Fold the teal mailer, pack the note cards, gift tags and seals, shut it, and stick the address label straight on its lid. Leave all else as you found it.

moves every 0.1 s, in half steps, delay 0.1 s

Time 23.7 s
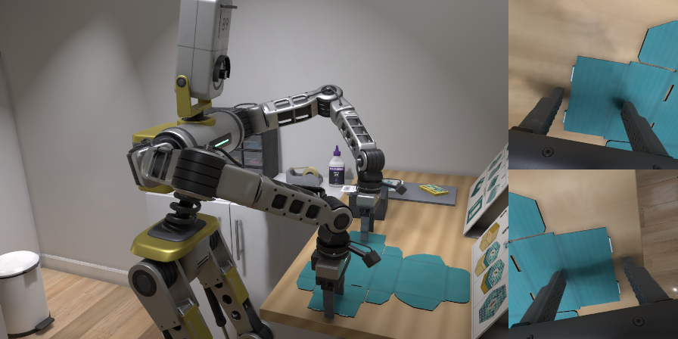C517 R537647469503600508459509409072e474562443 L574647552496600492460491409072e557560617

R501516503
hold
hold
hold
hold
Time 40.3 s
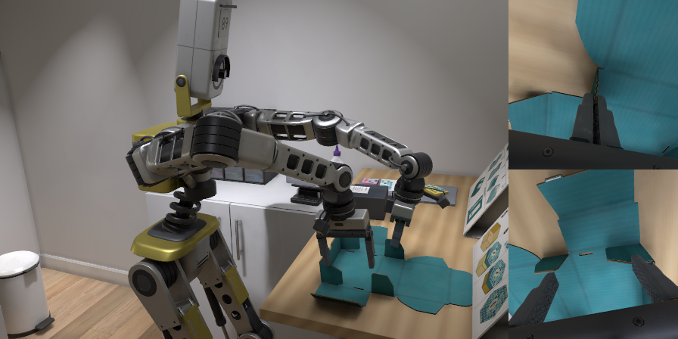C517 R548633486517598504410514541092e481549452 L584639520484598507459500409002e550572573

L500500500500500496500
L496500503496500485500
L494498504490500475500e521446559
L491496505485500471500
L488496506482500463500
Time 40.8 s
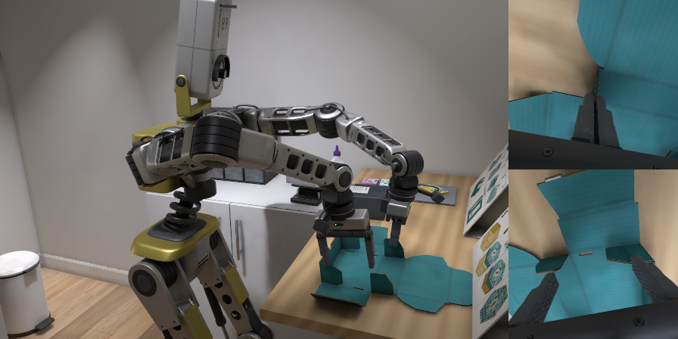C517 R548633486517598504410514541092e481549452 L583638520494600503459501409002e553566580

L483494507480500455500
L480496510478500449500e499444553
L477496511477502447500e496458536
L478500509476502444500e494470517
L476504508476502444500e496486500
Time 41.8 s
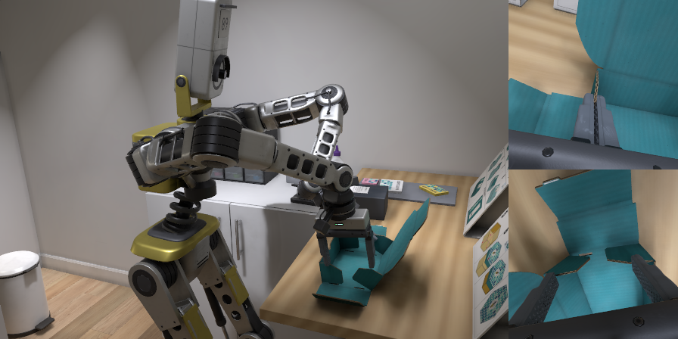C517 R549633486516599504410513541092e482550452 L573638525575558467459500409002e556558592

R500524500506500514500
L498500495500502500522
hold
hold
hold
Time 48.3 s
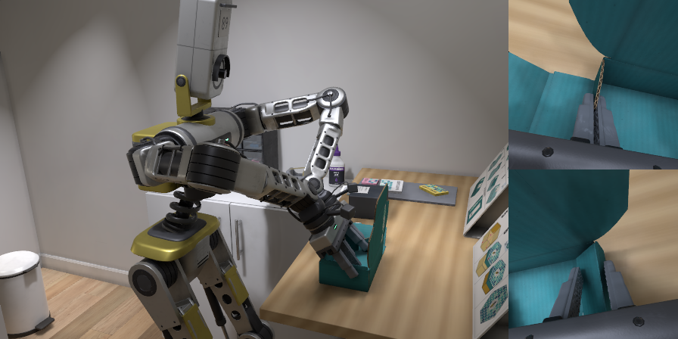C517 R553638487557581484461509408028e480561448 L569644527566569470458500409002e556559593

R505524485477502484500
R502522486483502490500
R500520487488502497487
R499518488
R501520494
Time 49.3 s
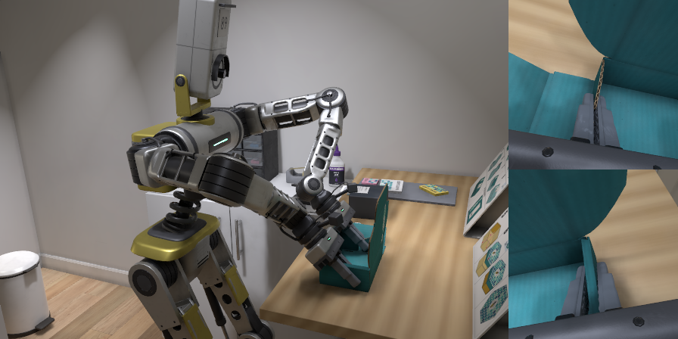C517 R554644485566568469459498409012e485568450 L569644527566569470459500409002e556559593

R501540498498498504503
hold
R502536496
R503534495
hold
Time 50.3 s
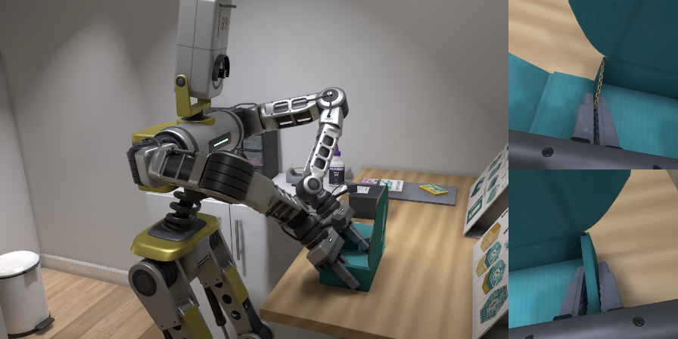C517 R553645485564572472461498408015e485566450 L569644527566569470459500409002e556559593

R502494496
R503498499497500496500
hold
hold
R501506498
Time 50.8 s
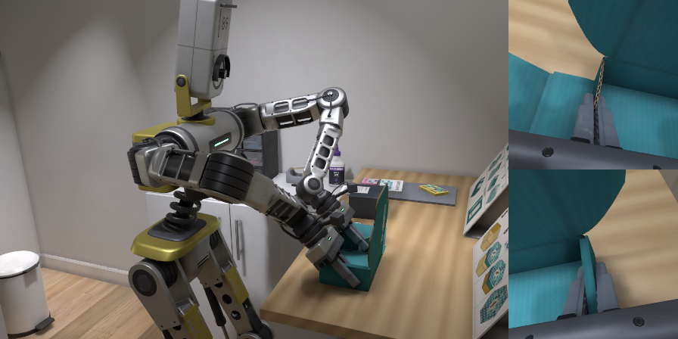C517 R553644485565570470460498408009e485566450 L569644527566569470459500409002e556559593

R501512498
R501518498
R501526498
R500536500
R500540500
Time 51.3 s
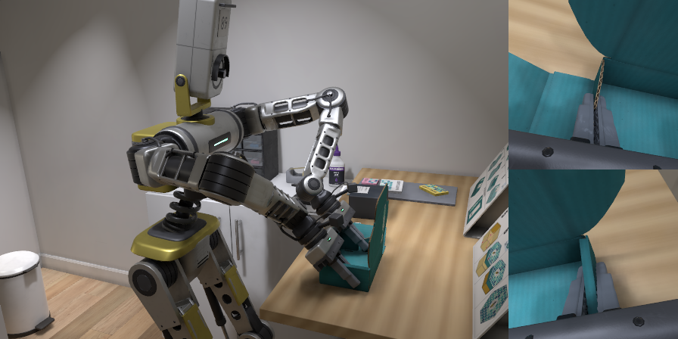C517 R553644485566569470459498409010e485567450 L569644527566569470459500409002e556559593

R500538500
hold
hold
R501536498498498499504 L501504498501500503520
hold
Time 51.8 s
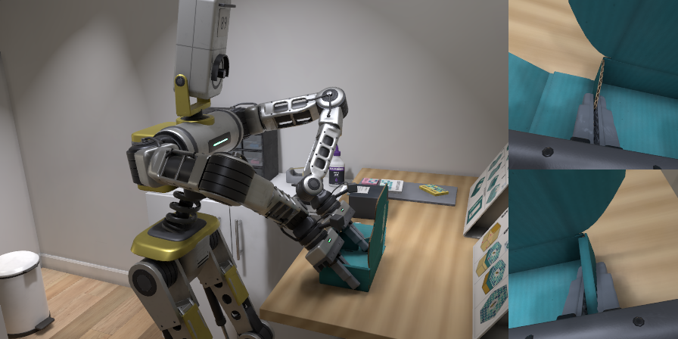C517 R553645485565570470459498409010e485567450 L569644527566569470459500409005e556559593

hold
hold
hold
R502532496494502495500
R502528496 L503496499
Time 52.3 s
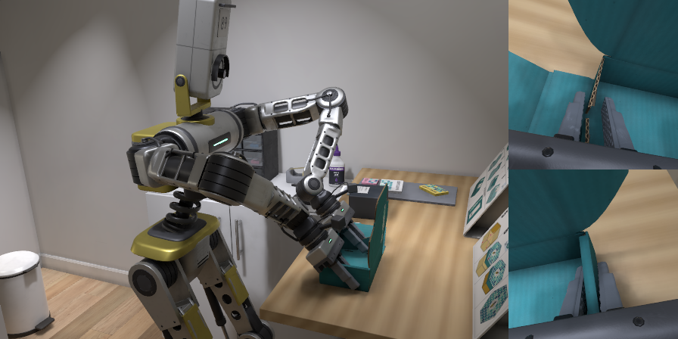C517 R553645485564572472461499408014e485567450 L569644527565570470459500409022e556559593

R502516496 L496472503
R502502496496502494500 L491448514498502504500
R502498496499502493500 L497440543491504522500
R504498497500502491494 L506446574486506542495
L523470591482506551500
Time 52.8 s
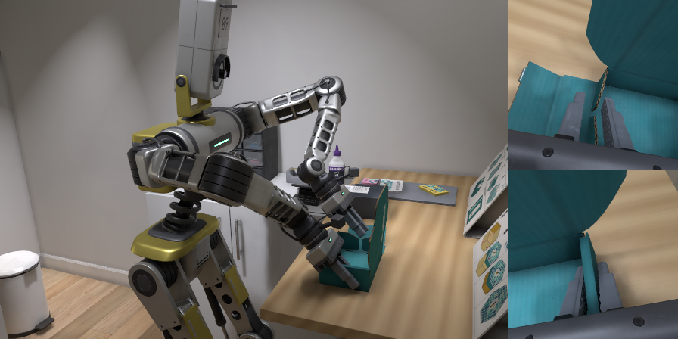C517 R553645485564571472460500408013e485567450 L568633533557575467457492410022e556552603

L535498593482506551490e463512669
L544518579482506547500e467536628
L547530565484506541500e476554591
L541538549487506531495e487568560
L524552525493504519500e499568530
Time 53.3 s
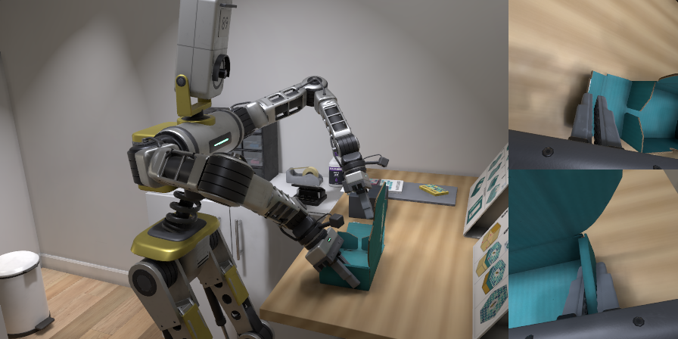C517 R553644485566570472460500408010e484567450 L578635554520585452463461416000e548555641

L504556500e510552498
L493542479e513534486
L487520467e515516478
L485502462e515498474
L482488463e512492475
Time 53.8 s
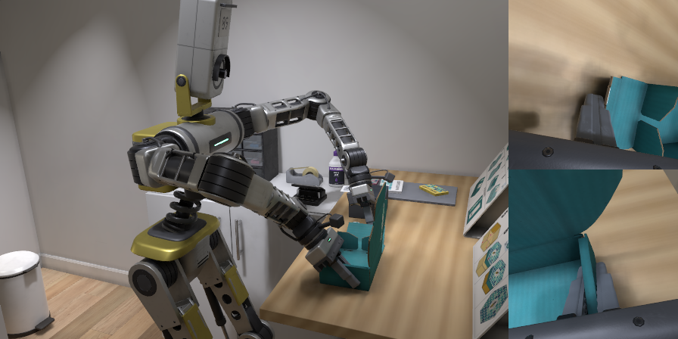C517 R553644485566570472460500408010e484567450 L578644552515585450464458417000e550567642

L483474465e509486478
R501504498 L483462467e506480483
L480452459498502499500e506474478
L477452451
L481466453501500498500
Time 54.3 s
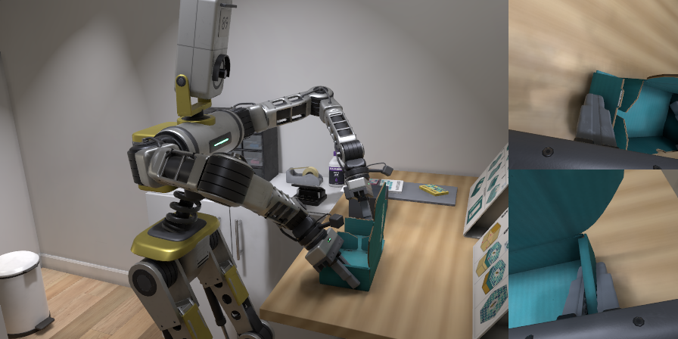C517 R553644485566570471460500408010e484567450 L574635542516585450464458417000e552563636

L481478456505500498520
L481488453511500496500
L480496448514500494534
L480506448516498485500
L486516455515496478500
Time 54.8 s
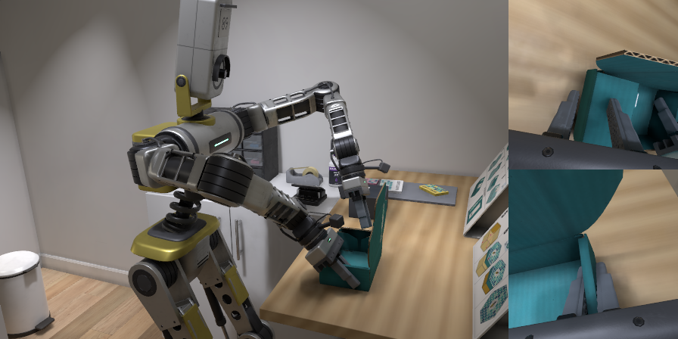C517 R553644485566570471460500408010e484567450 L568631529520588458462467413036e556557622

L497528474513496473500
L505534489511494468500e503500439
L511532501509494467500e500502449
L513528502507496468492e501514456
L514526507507498468500e502520463
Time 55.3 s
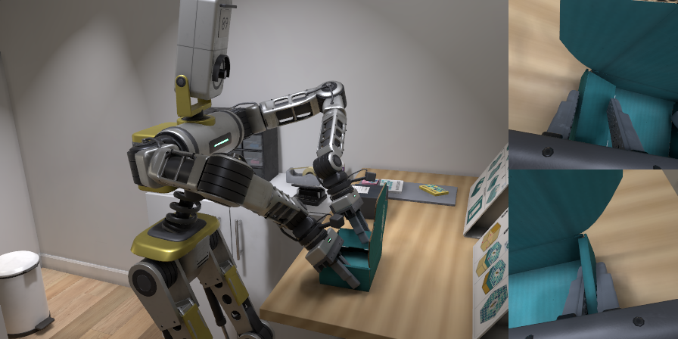C517 R553644485565570472460500408010e484567450 L568637525545583468460487409036e557555604

L514524507507498468490
L514522507506498470493
L513524506503498475500
L510524507504498487500
L507518508504498495487
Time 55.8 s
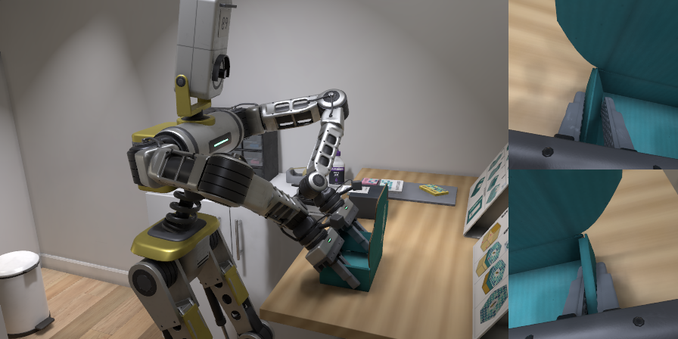C517 R553645485565570472460500408010e484567450 L571642525566569471459500409022e557561595

hold
hold
hold
L503508504
L504512502503498499495
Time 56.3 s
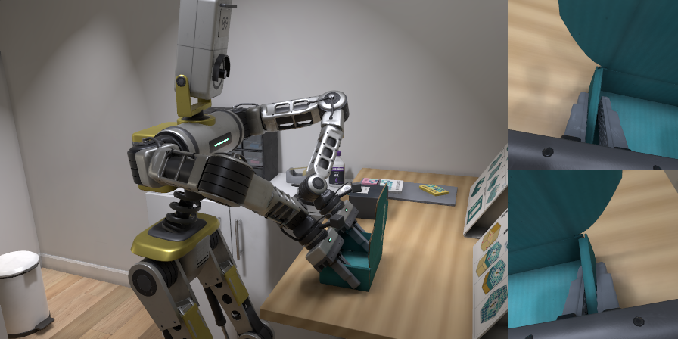C517 R553645485565570472460500408010e484567450 L571643526566569472459501409014e557562595

L504518502
L502528501
L502536501503498499504
L502542501
L502546501
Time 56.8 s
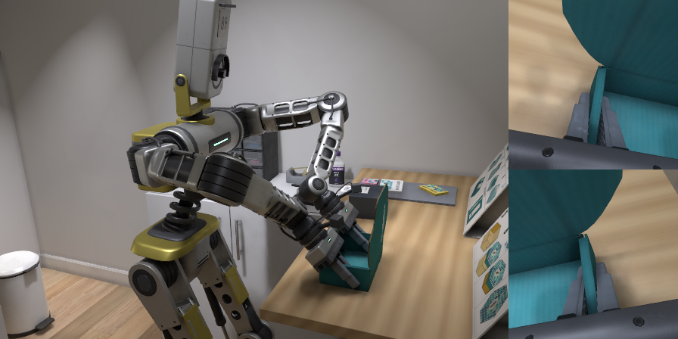C517 R553645485565570471459500409010e485567450 L571644526566569472460501408011e557562595

L501542498
L501536498502500496510
L501536498502500496504
hold
hold
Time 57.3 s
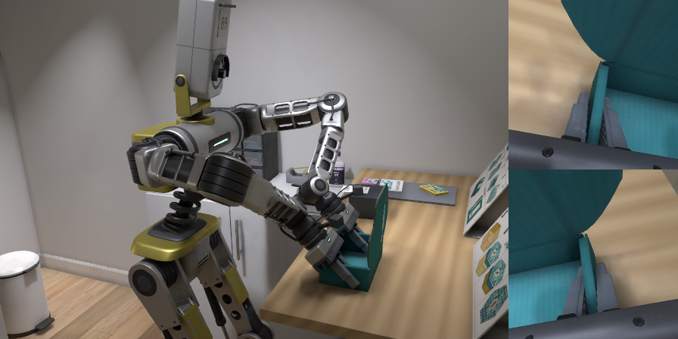C517 R553645485565570471459500409010e485567450 L571646526564572473459501409014e557563595

hold
hold
R504504497499498497513 L504530500500498491514
hold
hold
hold
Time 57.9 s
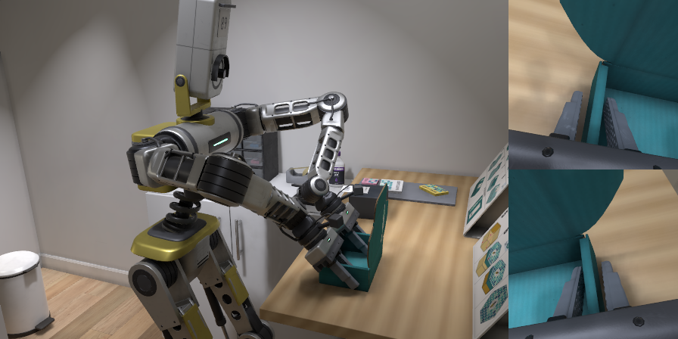C517 R553644485566570471460500408023e484567450 L571645526564572472459502409028e557563595

R502502496 L503524499499498493500
R501494498497502501500 L504500500
R495484502 L499472502
R483480507 L489446508497498492500
R470484512 L480430515
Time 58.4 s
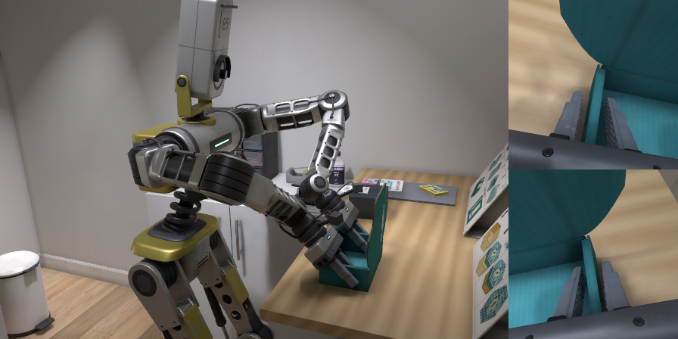C517 R552642486565570470459499409023e485566450 L571642526565571473459502409028e557561595

R466490515 L480428528
R468490516 L492432545500498500500e489446555
R468490516501500498500 L515442578498492504500e486452593
R472490513 L537454607495480511500e484478630
R483496507 L549464619490460522500e481508642
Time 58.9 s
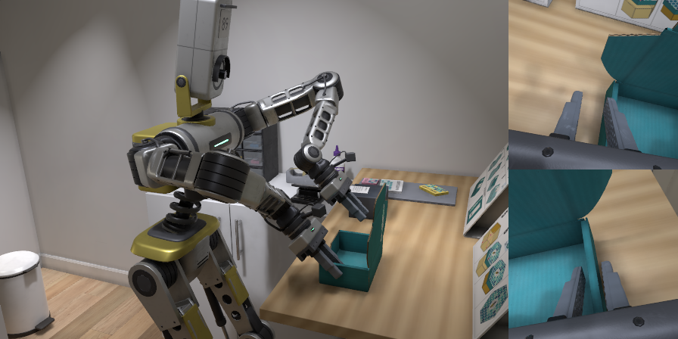C517 R544639490566569471459500409023e483565449 L570624540566571474463500407028e555549609

L555474622486444529500
L556480623486436533500
R501502498502500501486 L556486623486434533515
L555492624486434533500
L555498624486436533524
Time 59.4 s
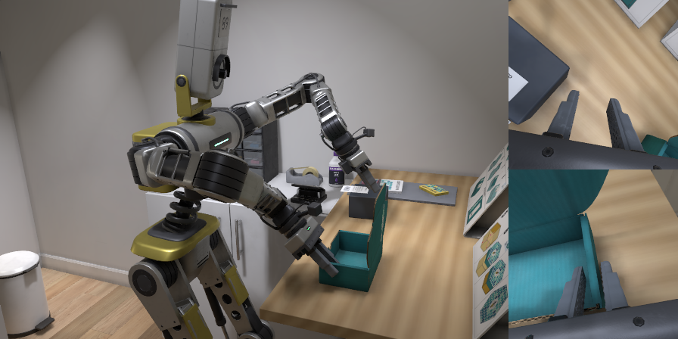C517 R542639490566570471459500409009e482565448 L585618573551586496518485403043e547552642

L556500623483436534500
L556500623483436534516
L556500623486436533500
R500500500 L554504624486436533517
L555512622486436533500
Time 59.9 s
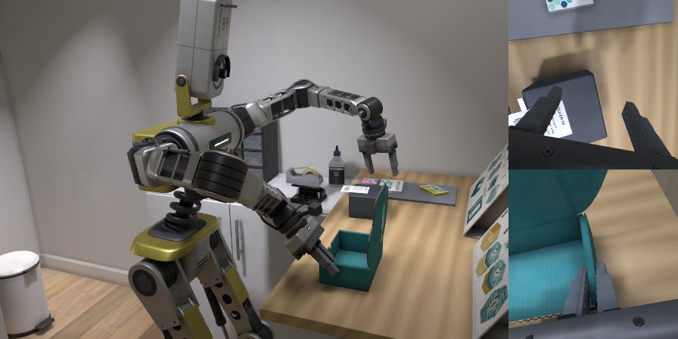C517 R542639490566570471459500409010e482564448 L600618606521598504573488433090e539559656

L556522623488442530513
L556534618492460521500
L551542611497478510500
L543538594
L533530569
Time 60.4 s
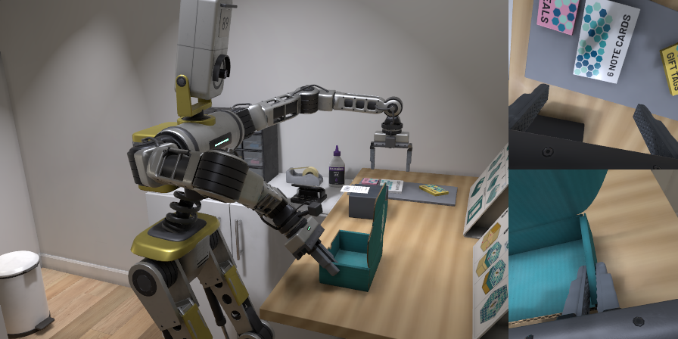C517 R542639490566570471459500409010e482564448 L613626636499600499594500466106e543564652

L518516536
hold
hold
L501524503500500500500
L501550507500500500493
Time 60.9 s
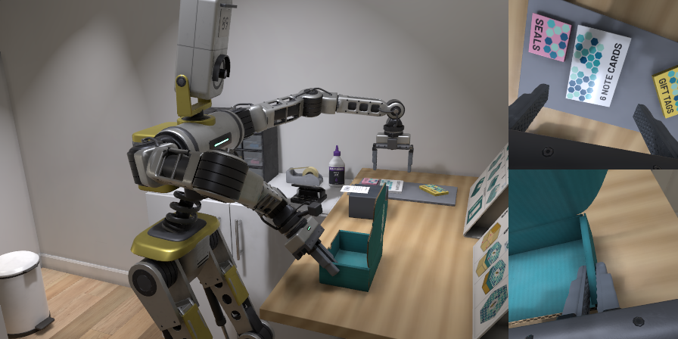C517 R542639490566570471459500409010e482564448 L617629643500600500594500465106e545566650

L500566509
L500566504500500500494
R500500500 L501554503
L500538500
L500520500
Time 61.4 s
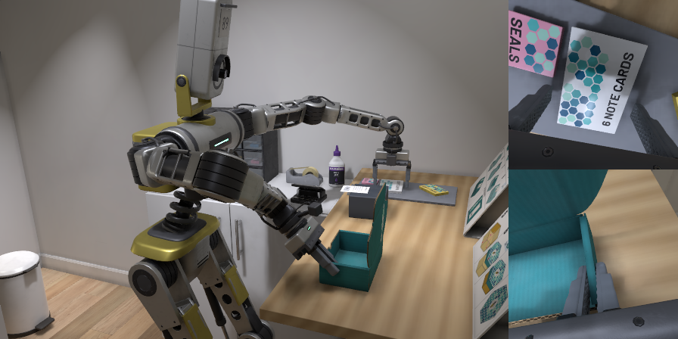C517 R542639490566570471459500409010e482564448 L617644645500600500594500466098e547572648

L500506500500500500478
hold
L500500500
hold
L500494500500500500497
L498464499
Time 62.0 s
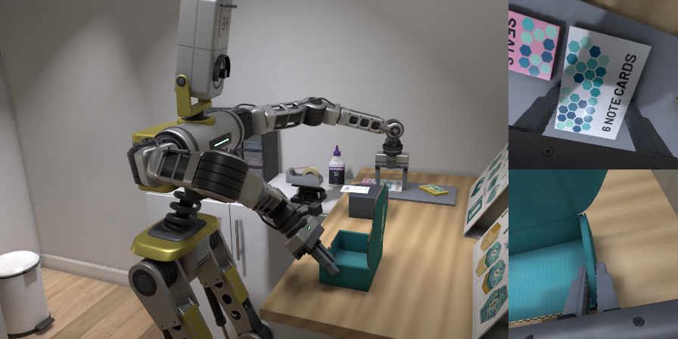C517 R542639490566570471459500409010e482564448 L617646645500600500594500466079e547573648

L496428494e487464514
L485402471e481454522
L470398443e474454527
L455418414500502500500
L444444395
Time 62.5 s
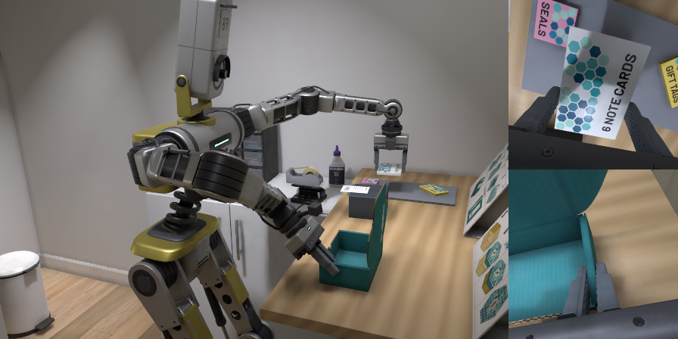C517 R542639490566570471459500409010e482565448 L612625636500600500594500465079e543564652

L438466384500502500500
L437478378500502500500
L436490376499504502500e510482483
L436496376e518478471
L436500376499502502500e523478462
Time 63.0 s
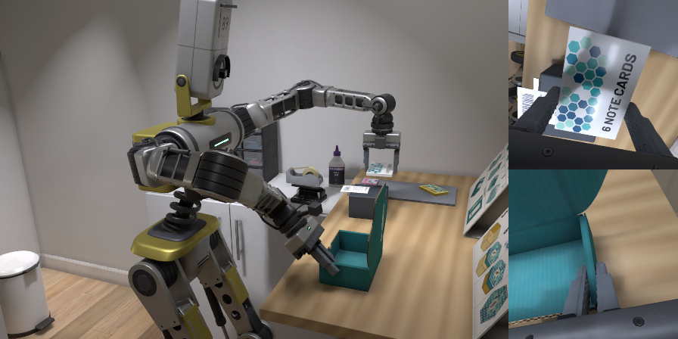C517 R542639490566570471459500409010e482564448 L596618605501600500593500463079e541560654

L436502376e527480453
L437502377499502502500e530476441
L437504378499504502500
L437512378
L437522378498502499500
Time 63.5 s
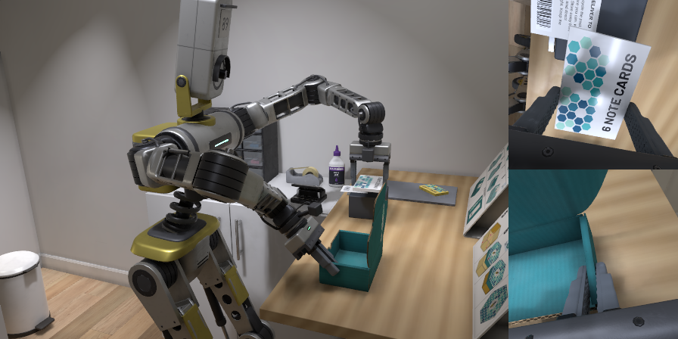C517 R542639490566570471459500409010e482565448 L579618573500600501592500461079e549554640

L438530379498502499500
L440534380e524496394
L445530378499502502500e518498384
L451522376e510504378
L455516372e500510376
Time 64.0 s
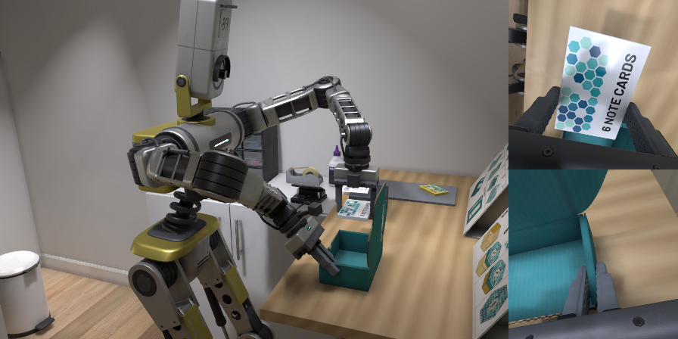C517 R542639490566570471459500409010e482564448 L563626540500600501591500459079e556552613

L456512375e489512379
L462510391
L472506415
L486504455
L498500486
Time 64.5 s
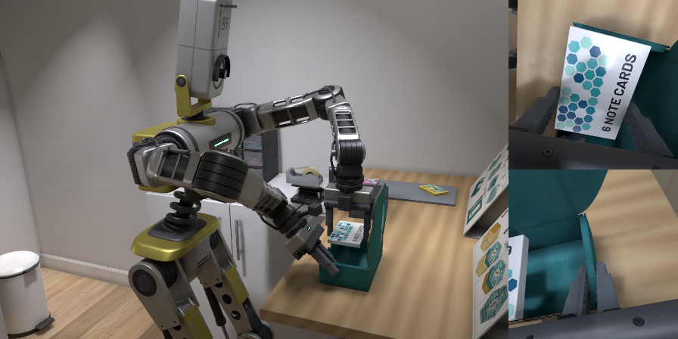C517 R542639490566570471459500409010e482564448 L552629512500600501591501459079e553556583

hold
hold
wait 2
L499498502
hold
hold
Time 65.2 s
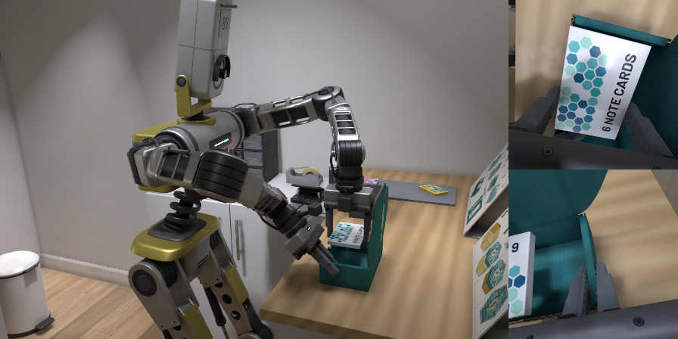C517 R542639490566570471459500409010e482564448 L552629512500600500591500459079e552556582

hold
L509514486498500495500
L517530475496500489500
L515544478497500492500
L511548490
L506544496
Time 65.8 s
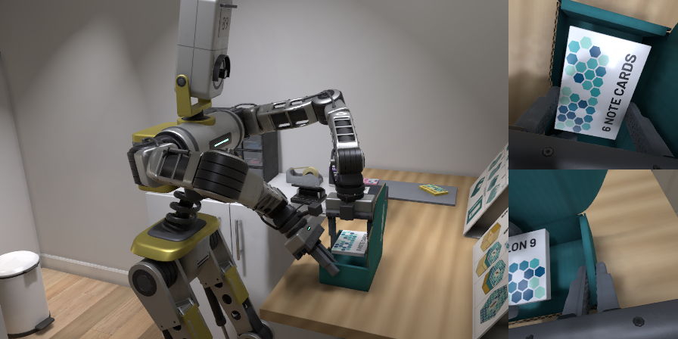C517 R542639490566570471459500409010e482564448 L555634508505600498591495459079e552559579

L503536499
L499528502
L497522501501500503500
L497520501502500505500
L499518502502500505500
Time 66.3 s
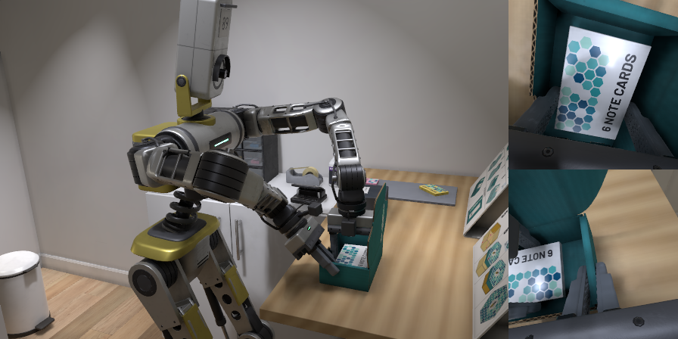C517 R542639490566570471459500409010e482564448 L555644508504600498591496459079e552564577

L499514502
L498510499501500503500
L500506500501500503500
L500502500501500503504
hold
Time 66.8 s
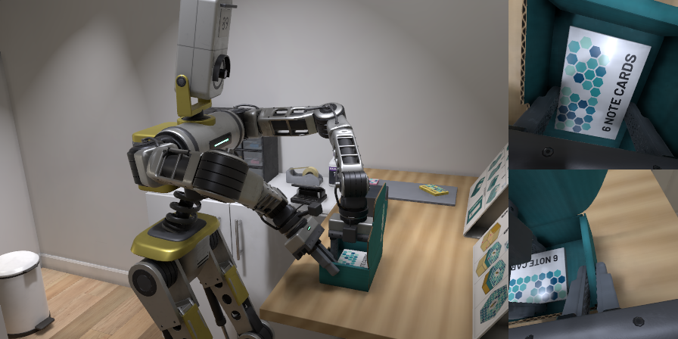C517 R542639490566570471459500409010e482564448 L555647508500600500591500459079e552567576

L501498498
L500486500
L500472500
L500458500
L501448498
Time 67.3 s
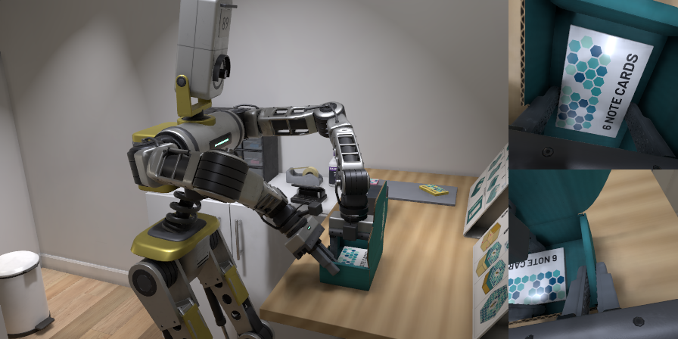C517 R543638490566569471459501409010e482564448 L555645508500600500591500459081e552566577

L497438501499500497500
R500502500497500501518 L496436509497500492500
L493448537
R500500500 L498462568e512458568
L517478599e517468595
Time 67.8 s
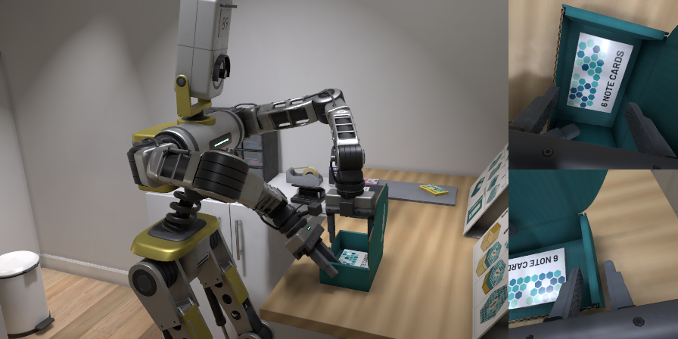C517 R542639490566569471459500409028e482564448 L554630511504600498591496459083e553557582

R500496500 L535488621e516480614
R497476501 L546492631507510495500
R491452500 L554490628514522489500
R486432487502502501500e468448489 L565482618516528485500
R485426471505508504504 L578474611516528485500
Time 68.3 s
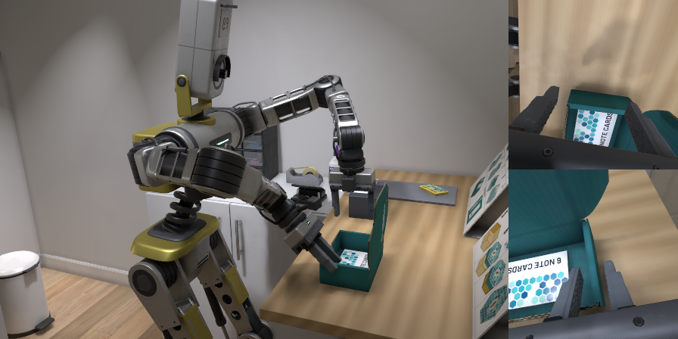C517 R542634490566569471459500409028e481561448 L563626542508600502588494452083e555551610

R485436448515526516500 L587468604517528484500
R480452431526544528500 L592468600519526485507
R482458422534554532500 L595476597519526485500e482496556
R481460420535556533505 L597488598516528485504e481502553
R481462420534556534500 L599496599516528485500
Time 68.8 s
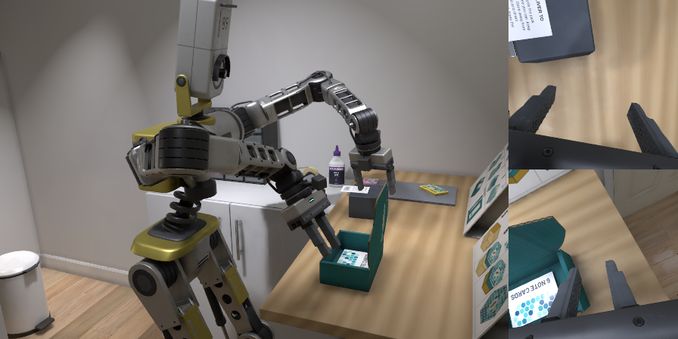C517 R537618476545584468435506424032e466550442 L586618569523596512572491431090e551549629

R481462424533556534500 L598498601517528484505e487532554
R484468437529548527500 L596500600517528484500
R486474451523536522503 L596502600517528484505
R491486473512520512500 L597502598515528483500
R497496492 L597506598514528485504e489534532
